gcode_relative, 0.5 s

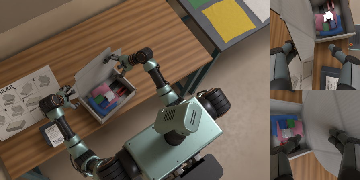R 578 -73 1029, 42 59 -69, 87 -3 50, 70, tips 0 -44 145, 12 43 147, -12 43 146. L 555 177 1015, 21 -51 -84, -97 2 -25, 70, tips 0 44 146, 12 -42 147, -12 -42 147. Base. Camera -25 294 2476, 27 -26 -93, -57 -82 6

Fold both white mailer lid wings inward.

T1 G91 G1 X-1.7 Y-2.7 Z1.2 A0.0 B0.0 C0.0 S64.5
T1 M100 (thumb) 0.0 5.5 0.0
T1 M100 (index) 0.0 -5.4 0.0
T1 M100 (middle) 0.0 -4.5 0.9
T2 G91 G1 X-1.5 Y-2.6 Z-0.4 A0.0 B0.0 C0.0 S64.7
T2 M100 (thumb) 0.0 -5.2 0.0
T2 M100 (index) 0.0 -1.1 0.0
T2 M100 (middle) 0.0 5.2 -0.1
